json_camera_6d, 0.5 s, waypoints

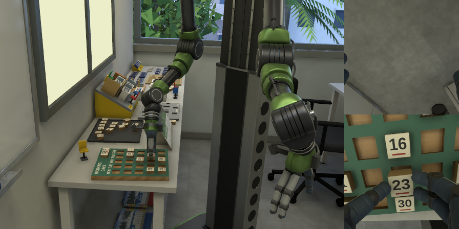R -89 164 1520, -3 94 33, -2 -33 94, 25, tips 0 -22 145, 12 20 147, -12 21 146. L 305 210 896, -3 94 33, 74 -20 64, 126, tips 0 75 145, 12 -74 147, -12 -74 147. Base. Camera 720, 3 -94 -33
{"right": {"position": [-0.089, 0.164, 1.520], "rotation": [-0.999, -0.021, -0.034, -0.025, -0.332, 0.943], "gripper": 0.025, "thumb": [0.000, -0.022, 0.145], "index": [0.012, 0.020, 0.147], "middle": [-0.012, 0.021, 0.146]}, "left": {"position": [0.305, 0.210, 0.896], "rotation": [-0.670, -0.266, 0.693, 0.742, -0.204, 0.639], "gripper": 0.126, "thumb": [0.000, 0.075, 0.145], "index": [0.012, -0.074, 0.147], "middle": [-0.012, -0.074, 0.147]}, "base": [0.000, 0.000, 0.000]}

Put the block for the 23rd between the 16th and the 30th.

{"right": {"position": [-0.089, 0.180, 1.526], "rotation": [-0.999, -0.025, -0.020, -0.010, -0.333, 0.943], "gripper": 0.010, "thumb": [0.000, -0.011, 0.142], "index": [0.012, 0.010, 0.144], "middle": [-0.012, 0.013, 0.144]}, "left": {"position": [0.305, 0.210, 0.896], "rotation": [-0.670, -0.265, 0.694, 0.742, -0.204, 0.638], "gripper": 0.126, "thumb": [0.000, 0.075, 0.145], "index": [0.012, -0.074, 0.147], "middle": [-0.012, -0.074, 0.147]}, "base": [0.000, 0.000, 0.000]}
